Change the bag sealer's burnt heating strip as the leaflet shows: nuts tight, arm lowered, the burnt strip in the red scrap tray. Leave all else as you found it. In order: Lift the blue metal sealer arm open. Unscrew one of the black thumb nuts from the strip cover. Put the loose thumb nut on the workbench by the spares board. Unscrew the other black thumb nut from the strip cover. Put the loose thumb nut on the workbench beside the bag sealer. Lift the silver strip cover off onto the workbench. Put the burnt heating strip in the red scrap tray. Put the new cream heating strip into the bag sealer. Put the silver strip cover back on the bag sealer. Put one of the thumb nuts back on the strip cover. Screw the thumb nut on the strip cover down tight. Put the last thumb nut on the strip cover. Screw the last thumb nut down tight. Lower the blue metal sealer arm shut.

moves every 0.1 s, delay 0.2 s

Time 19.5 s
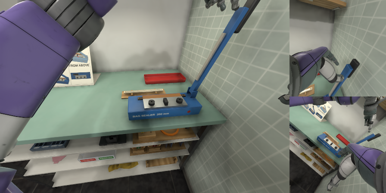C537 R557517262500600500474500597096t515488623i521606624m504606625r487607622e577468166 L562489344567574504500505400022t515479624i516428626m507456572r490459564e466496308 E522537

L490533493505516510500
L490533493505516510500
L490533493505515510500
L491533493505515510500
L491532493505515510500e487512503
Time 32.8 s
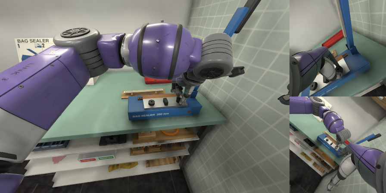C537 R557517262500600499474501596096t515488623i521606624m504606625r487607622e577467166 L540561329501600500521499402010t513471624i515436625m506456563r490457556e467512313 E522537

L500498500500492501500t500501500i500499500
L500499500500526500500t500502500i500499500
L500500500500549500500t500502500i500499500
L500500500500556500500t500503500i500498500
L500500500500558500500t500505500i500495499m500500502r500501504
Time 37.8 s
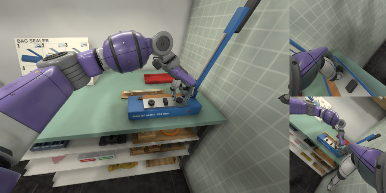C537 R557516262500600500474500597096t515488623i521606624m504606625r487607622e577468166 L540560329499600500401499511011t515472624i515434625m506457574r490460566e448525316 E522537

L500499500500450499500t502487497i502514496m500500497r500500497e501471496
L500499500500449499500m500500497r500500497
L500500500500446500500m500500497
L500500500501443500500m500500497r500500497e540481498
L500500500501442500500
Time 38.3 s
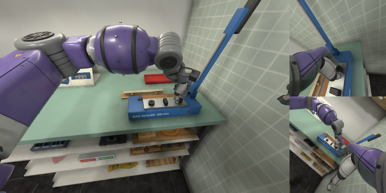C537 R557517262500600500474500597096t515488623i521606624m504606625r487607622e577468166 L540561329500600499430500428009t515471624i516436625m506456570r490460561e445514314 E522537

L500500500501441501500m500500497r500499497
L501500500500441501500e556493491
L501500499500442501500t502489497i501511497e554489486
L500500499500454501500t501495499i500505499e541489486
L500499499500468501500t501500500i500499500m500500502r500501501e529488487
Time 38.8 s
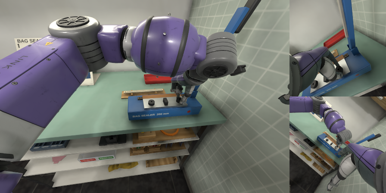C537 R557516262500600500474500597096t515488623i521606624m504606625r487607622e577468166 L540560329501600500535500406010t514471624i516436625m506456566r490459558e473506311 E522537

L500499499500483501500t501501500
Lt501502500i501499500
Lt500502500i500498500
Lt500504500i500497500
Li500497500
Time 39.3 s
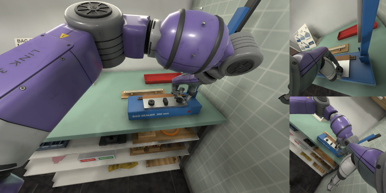C537 R557516262500600500474500597096t515488623i521606624m504606625r487607622e577468166 L540560329500600500562500422013t514473624i516434626m506456567r490460558e481503307 E522537

Li500498500m500500502r500500503
L500501500500501500500t501501500m500501503r500500505
L500501501500518500500i499499500m500500505r500500505e486495503
L500500501500541500500m500500502r500500504
L499499500500555500500m500500502r500500503e453494510
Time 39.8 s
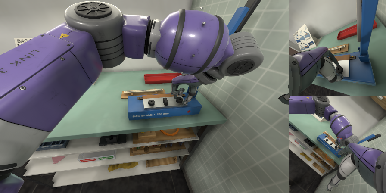C537 R557516262500600500474500597096t515488623i521606624m504606625r487607622e577468166 L540560329500600500560500420018t515476624i516430626m506457570r490460562e481503307 E522537

L499499500500558500500m500500502
L500500500499557500500e446505508
L500500500499559500500
L500500500500557499500m500499501
L499500500500555499500e461519503
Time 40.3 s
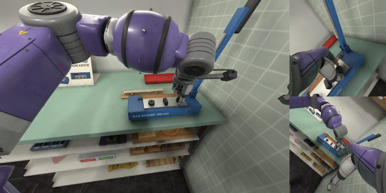C537 R557517262500600500474500597096t515488623i521606624m504606625r487607622e577468166 L540560329499600500468499405018t515477624i515429626m506457573r490460566e459502311 E522537

L500500501499552499500
L500499501499549499500
L500500501499547499500t500497500i500504500
L501499501499547499500t500495500i500506500e506530506
L501500501500548500500i500506500e518538507
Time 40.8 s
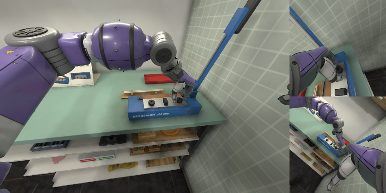C537 R557517262500600500474500597096t515488623i521606624m504606625r487607622e577468166 L540560329499600501404499470018t515477624i515429626m506456574r490460566e443512313 E522537

L500501500500541500500t500496500i500506500
L500502500499529500500i500504499
L500500500499503500500t500493498i501509497m500500498r500499498
L500501500500471500500t500488496i502514495m500500497r500500497
L499500500501453500500t501486496m500500497
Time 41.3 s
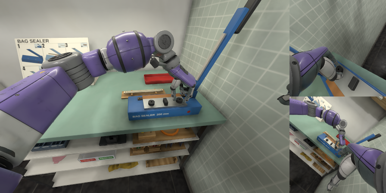C537 R557517262500600500474500597096t515488623i521606624m504606625r487607622e577468166 L540561329500600500407500536011t516472625i515435626m506456574r490460566e450526316 E522537

L499500500501448500500t502486496i502514496m500500497r500500497
L500500500500448500500m500500497r500500497e492476496
L500500500500449499500m500500497e504487499
L500500500501449499500m500500497r500500497
L500500500501446500500
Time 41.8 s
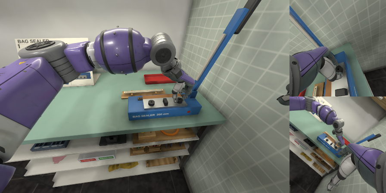C537 R557517262500600500474500597096t515488623i521606624m504606625r487607622e577468166 L540561329499600500410499456010t514471624i515436625m506456569r490460561e443519315 E522537

L500500500500444500500m500500497r500499497
Re501500500 L500500499500441500500e548481496
L501500500501441501500m500500497r500499498
L501500499501442501500e554481488
L500500499501444501500t502490498i502512497r500499499e550477483
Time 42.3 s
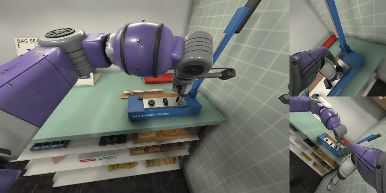C537 R557516262500600500474500597096t515488623i521606624m504606625r487607622e577468166 L540560329501600499488499401010t515471624i515436625m506456565r490459557e458512314 E522537

L500499499501454501500t501496499i500505499m500500501r500500501e540482484
L501499499501473501500t500501500i500499500e524490489
L500500500501505500500
L500500500500537500500t500502500i500499500e471493506
L499499500500553500500t500503500i500499500
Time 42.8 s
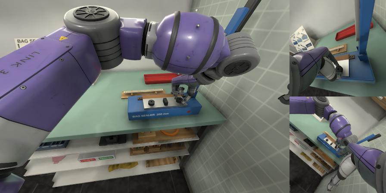C537 R557517262500600500474500597096t515488623i521606624m504606625r487607622e577468166 L540560329500600500557500418011t514472624i515434626m507456565r490458557e479504308 E522537

L500500500500558500500t500504500i500497500e448500509
L500500500500559500500t500504500
L500499500500557499500t500502500i500497499m500500502r500501501e450513506
L500499501500555499500m500501505r500501504
L499500501499554499500i500499500m500500506r500501506e463517502
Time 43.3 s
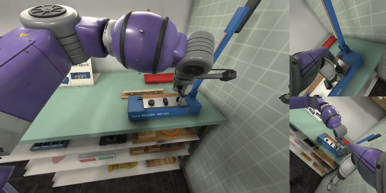C537 R557516262500600500474500597096t515488623i521606624m504606625r487607622e577468166 L540560329499600500465500406018t514476624i515431626m507456565r490459557e458504312 E522537

L500500501499551499500t501500500m500500506r500501506
L500500501499548499500m500500502r500500504
L500500501499548499500t501497501i500503500m500500503r500500503
L501500501499547499500i500506500e507532506
L501500501500548499500t500496500e519538507
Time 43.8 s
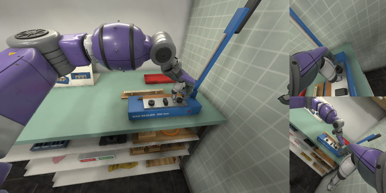C537 R557517262500600500474500597096t515488623i521606624m504606625r487607622e577468166 L540560329499600500404499472018t515476624i515429626m507457572r490460565e443513314 E522537

L500501500500540500500t500495500i500506500
L500501500500528500500t500495500i500505500
L500500500500498500500t500498499i500503499
L500501500500469501500t500493498i501508498m500500499r500500498
L499500500500452501500t500487496i502512496m500500497r500500497
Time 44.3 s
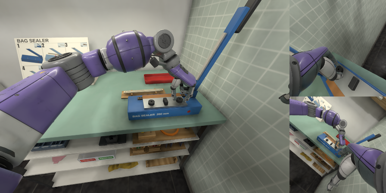C537 R557516262500600500474500597096t515488623i521606624m504606625r487607622e577468166 L540560329500600500407500536011t516472625i515435626m507456574r490460566e450526316 E522537

L500500500500449500500t501486496i502514495
L500500500500448499500t502486496i502515495m500500497r500500497e493475496
L500500500501449499500m500500497r500500497e504471496
L500500500501448500500t503486496m500500497
L500500500500446500500m500500497r500500497
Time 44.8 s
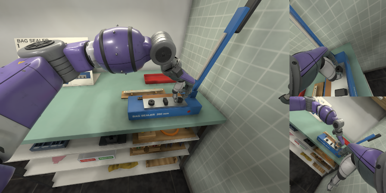C537 R557516262500600500474500597096t515488623i521606624m504606625r487607622e577468166 L540560329500600499411499455009t514471624i515436625m507456570r490460562e443518315 E522537

L500500500500443500500e541483498
L500499500501442501500m500500497r500499497
L500500500501441501500e554488493
L500500499501441501500t503486496i502514496m500500497r500499498
L500500499501443501500t503490497i502511497e552490486
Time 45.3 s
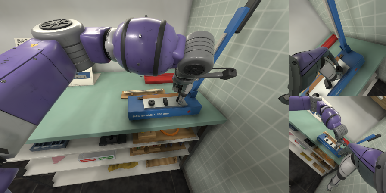C537 R557516262500600500474501597096t515488623i521606624m504606625r487607622e577468166 L540560329500600499489499401009t514471624i515436625m507456566r490459558e459509313 E522537

L501500499501456501500t501496499i501504499m500500501r500500501e541487485
L501499499501475501500t500501500i500499500e523484487
L500499500500509501500t500502500
L500499500500539501500t500502500i500499500
L499500500500555500500t500503500i500499500
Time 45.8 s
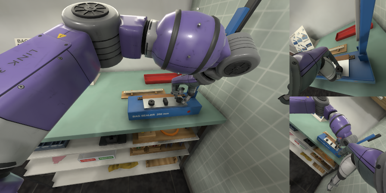C537 R557517262500600500474500597096t515488623i521606624m504606625r487607622e577468166 L540560329500600500556500417011t514472624i515434626m507456566r490459558e480503308 E522537

L500500500500557500500t500504500i500497500
L500500500499557500500
L500500500499557500500m500500502r500501501e449514506
L499500500499555499500i500499500m500500505r500501504
L499499500500553499500i500499500m499500506r500501506e465515501
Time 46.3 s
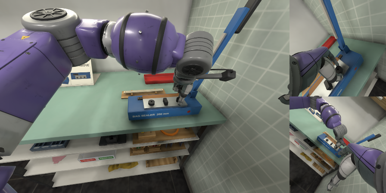C537 R557517262500600500474500597096t515488623i521606624m504606625r487607622e577468166 L540560329499600500463499407017t514476624i515431626m507456566r490459558e458505312 E522537

Re498499500 L500500501500552499500m499500505
L500500502499549499500t501500501r500500504
L500499501499548499500t501496501i500506500m500500503
L500501501499548500500i500506500m500500502e512540508
L501500501499546500500t500494500i500506500
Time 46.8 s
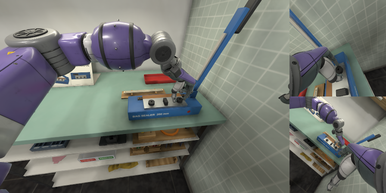C537 R557516262500600500474500596096t515488623i521606624m504606625r487607622e577468166 L540560329499600501403499476019t515477624i515429626m506456572r490460565e443512314 E522537

L500502500499538500500t500494500i500505500
L500500500500525499500t500494498i500506498
L500500500500513500500t501490497i502511497m500500497r500500498
Lt501486495i503515495r500500497
L500500500500501500500m500500497
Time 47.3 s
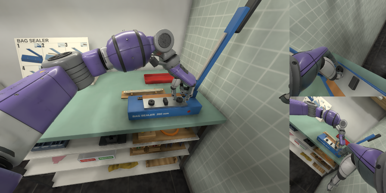C537 R557516262500600500474500597096t515488623i521606624m504606625r487607622e577468166 L540560329500600500408500539010t515471625i515435626m506457574r490460566e450525316 E522537

Lt500486496i502515495m500500497r500500497
Lm500500497r500500497
L500500499500496501500m500500497
L500500500500479501500m500500497r500500497
L500500500500460500500
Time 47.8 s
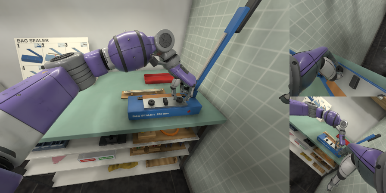C537 R557516262500600500474500597096t515488623i521606624m504606625r487607622e577468166 L540560329500600500408500540010t516471624i515436625m506456569r490460561e452526316 E522537

L500499500500450499500i502514496m500500497r500499497
L500500500500449499500
L500500500500449500500t503486496m500500497
L500500500500448500500m500499498r500499499
L500500500500445500500
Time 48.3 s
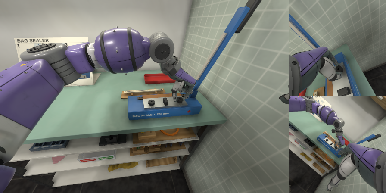C537 R557516262500600500474500597096t515488623i521606624m504606625r487607622e577468166 L540560329500600500405500468009t514471624i516436625m506456565r490459557e443520315 E522537

L500500500500444500500
L500500500500443500500m500499499r499499499
L500500500501442501500
L501500499500442501500e554487492
L501500499500441501500e553476485
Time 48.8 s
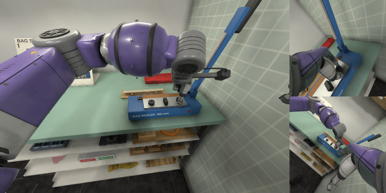C537 R557516262500600500474500597096t515488623i521606624m504606625r487607622e577468166 L540560329501600499475500403010t514471624i516436625m506455563r490458556e455513314 E522537

L500500499500447501500t502491498i501509498e549476482
L500499499500461501500t501499500i500502500e537485485
L500499499500485501500t501501500i500499500
L500500499500519501500t501502500i500499500e488492501
L500500499499545501500t500502500i500499500
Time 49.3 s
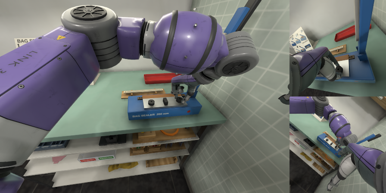C537 R557516262500600500474500597096t515488623i521606624m504606625r487607622e577468166 L540560329500600500557500418012t514472624i515435626m506454562r489457556e478504308 E522537

L500500499499557500500t500503500i500498500e451495509
L500500500499558499500t500504500i500496499m500501503r500501503
L500500500500559500500i500496499m500501506r501502506
L499500500500557500500i500497499r501502508e453514505
L499500500499556499500i500499500m500500506
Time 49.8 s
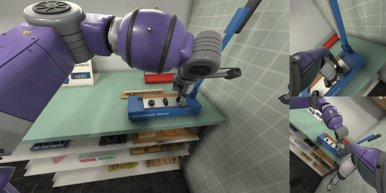C537 R557516262500600500474500596096t515488623i521606624m504606625r487607622e577468166 L540560329499600500478500403017t514476624i515431625m506455564r489458557e462502311 E522537

L499500500499553499500t501500500m500500505r500500504
L500500501499551499500m500501505
L500500502499548499500t501499500m500501504r500500502
L501500501499549499500t500496500i500506500
L501500501499548499500i500509500e515535507
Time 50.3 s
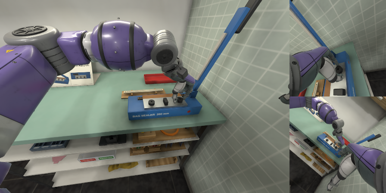C537 R557516262500600500474500597096t515488623i521606624m504606625r487607622e577468166 L540560328499600501407499464019t515477624i515429625m506456573r490459565e443511313 E522537

L501501500499544500500t500496500i500504500
L500502500499534500500t500496500i500505500
L500500500500515500500t500499500i499500500
L499500500500483500500t500496499i500505499m500500499
L499500500500459501500t500491498i501510497m500500497r500500497
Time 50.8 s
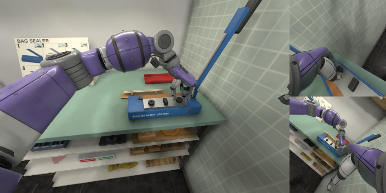C537 R557517262500600500474500597096t515488623i521606624m504606625r487607622e577468166 L540560329500600500406500534012t515473624i515435626m507457574r490460566e450525316 E522537

L499500500500449500500t501487496i503515495
L500500500501448500500m500500497r500500497
L500500500501448500500t502487497i502516496m500500497r500500497e500474497
L500500499500448500500i502515496m500500497r500500497
L500500499500448500500t503487497m500500497r500500497
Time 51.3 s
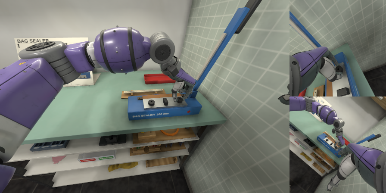C537 R557517262500600500474500597096t515488623i521606624m504606625r487607622e577467166 L540560329499600500407499463009t514471624i516436625m507457571r490460563e443519315 E522537

L500500500501444500500i502515495m500500497r500500497e536480498
L500500500501441500500
L500500500501441501500m500500497r500499497e552485494
L500500499501441501500
L500500499501441501500m500500497e554492488
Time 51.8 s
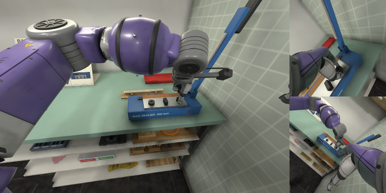C537 R557516262500600500474500597096t515488623i521606624m504606625r487607622e577468166 L540560329501600499479499402009t515471624i515436625m507456567r490459558e456509314 E522537

L500500499501448501500t501494498i501508498m500500499e547492486
L501500499500464501500t499500500i500500501m500500502r500501501e533493488
L501500499500492501500t500501500i500499500m500500502e509492494
L500500499500525501500t500502500i500499499
L499500500500549500500t501502500i500499499e459494509
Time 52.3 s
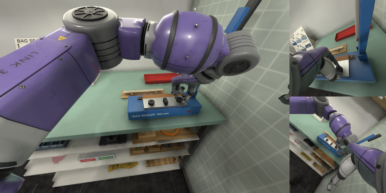C537 R557516262500600500474500597096t515488623i521606624m504606625r487607622e577468166 L540560329500600500557499418011t514472624i515434626m507457565r490459557e479505308 E522537

L499500500500558500500t500503500i500499500
L500499500500558500500t500504500i500496500m500500502r500500503e448503508
L500500500500558500500t500503500i500496500m500502504r500501505
L500499500499556499500r500501506
L499500500499554499500i500499500m499499506r500500505e460518503
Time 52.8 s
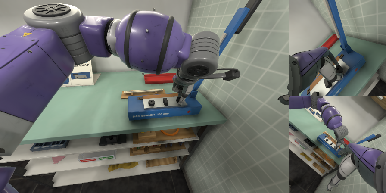C537 R557517262500600500474500597096t515488623i521606624m504606625r487607622e577468166 L540560329499600500462500407017t514476624i515430626m507457568r490460560e456504312 E522537

L500500501499553499500
L500500501499550499500i500501500r500499502
L500500502499549499500t501498501i500503500
L500500501499549499500t501496501i500506500m500500501r500500501
L501500501499549499500t500495500i500506500e517537507
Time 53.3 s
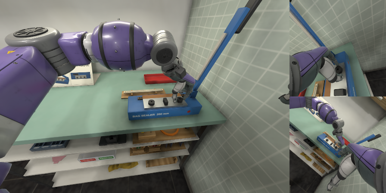C537 R557516262500600500474500597096t515488623i521606624m504606625r487607622e577468166 L540560328499600500406499467019t514477624i515429626m506456573r490460565e443512313 E522537

L501500500500543499500t500494500i500506500
L500501500500531500500t500497499i500503499
L500500500500507500500t501493498i501506498m500500499r500500499
L500500500500477501500t501488496i502511496m500500497r500500497
L499500500500456501500t500485496i502513496
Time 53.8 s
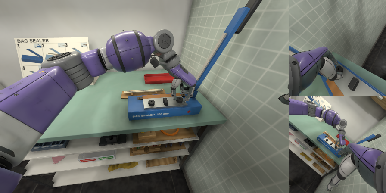C537 R557517262500600500474500597096t515488623i521606624m504606625r487607622e577468166 L540560329500600500407500536012t516472625i515435625m506456574r490460566e450525316 E522537

L500499500500450500500t501486496m500500497r500500497
L500499500500449499500m500500497r500500497
L500499500500449499500m500500497e501473497
L500499500501448500500t503487496m500500497r500500497
L500500500501447500500
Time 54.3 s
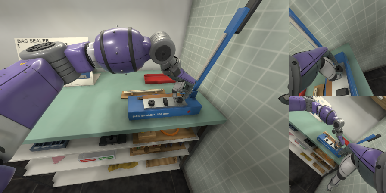C537 R557516262500600500474500597096t515488623i521606624m504606625r487607622e577467166 L540560329499600499409499459009t514471624i516436625m506456570r490460561e443519315 E522537

L500500500500444500500m500500497r500499497e538481498
L500499500500442500500
L501499500500441501500t503487497m500500497r500499498
L501500500500442501500e555495492
L500500499500442501500t502488497i501511497r500499499e554491487
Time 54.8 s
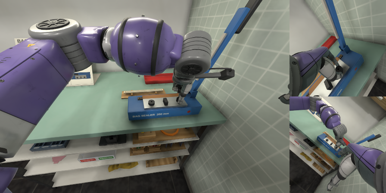C537 R557517262500600500474500597096t515488623i521606624m504606625r487607622e577468166 L540560329500600499483499401009t515471624i516436625m506456566r490459558e457508313 E522537

L500500499501453501500t501494499i500505499e544490486
L500500499500466501500t500500499i500499500m500500501r500500501e530486486
L500500499500482501500t500501500r500501501
L500500499500493501500t500502500i500499500
Lt500502500i500498500
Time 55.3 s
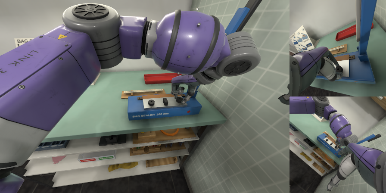C537 R557517262500600500474500597096t515488623i521606624m504606625r487607622e577468166 L540560329500600500560500420011t514472624i515435625m506456564r490458557e479504308 E522537

L500500500t500503500i500497500
hold
L500500500500501500500m500500503r500501503
L500500500500516500500t501502500i500499500m500500506r500501505
L500500500500538500500i500499500m500500506r500501506e468492507
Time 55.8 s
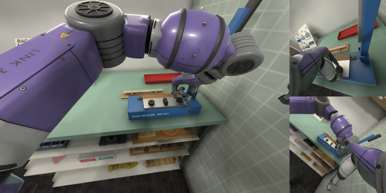C537 R557517262500600500474500597096t515488623i521606624m504606625r487607622e577468166 L540560329499600500562500422016t514475624i515431625m506456565r490459558e482503307 E522537

L500499500499552499500i500499500m500500505r500500505
L499499500499557500500e448499510
L500500500500558500500m500500502r500500502
L500500500500558499500m500500502e449512507
L500500500499556499500
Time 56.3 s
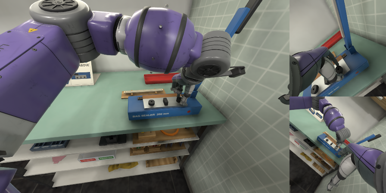C537 R557516262500600500474500597096t515488623i521606624m504606625r487607622e577468166 L540560329499600500491500400018t515477624i515430625m506457572r490460565e466501310 E522537

L499500500499555499500e460518503
L499500501500553499500
L500499501500550499500
L500500501499545499500t500497500i500503500
L501500501499535499500t500496500i500504500
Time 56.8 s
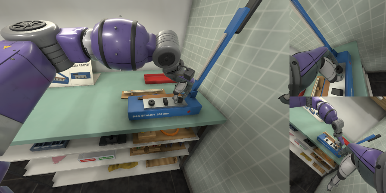C537 R557516262500600500474500597096t515488623i521606624m504606625r487607622e577468166 L540560329499600501412499452018t515477624i515430625m506457574r490460566e444509313 E522537

L501500501499523499500i500504500e502509502
L501500500500512499500t500497500i500504500
L500500500t500497500i500504500
Lt500502500i500504500
L500500500500497500500t500497499i500504499
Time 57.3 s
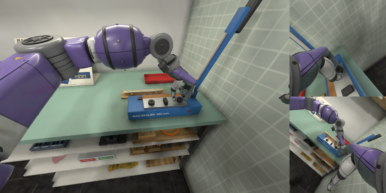C537 R557516262500600500474500597096t515488623i521606624m504606625r487607622e577468166 L540560329500600500400500496013t515473624i516434625m506457574r490460566e443516314 E522537

L500500500500490501500t500491498i501509497m500500497r500499498
L500499500500480501500t501485496i502512496r500500497
L499499500500469500500m500500497
L500499500500461500500t501486497m500500497r500500497
L500500500500457500500i501512496m500500497r500500497
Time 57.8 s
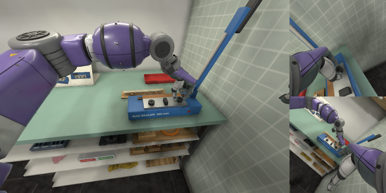C537 R557516262500600500474500597096t515488623i521606624m504606625r487607622e577468166 L540559329499600500403499476010t515472624i516437625m507457571r490460563e443514314 E522537

L500500500500456500500m500500497e519481497
L500500500500455500500m500500497r500500497
L501499500500456500500e532482496
L501500499501456500500i502513496m500500497r500499497
L500500500501456501500
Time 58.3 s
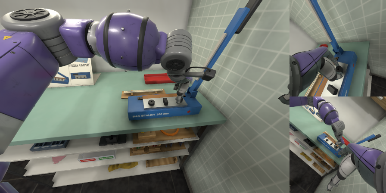C537 R557517262500600500474500597096t515488623i521606624m504606625r487607622e577468166 L540560329500600499447499415010t515471624i515436625m507456567r490460559e449505312 E522537

L500500500500455501500m500500497e542492493
L500500499500455500500m500499498r499499499
L500500499500455501500
L501500499500458501500e539503491
L501499499500467501500r500499499
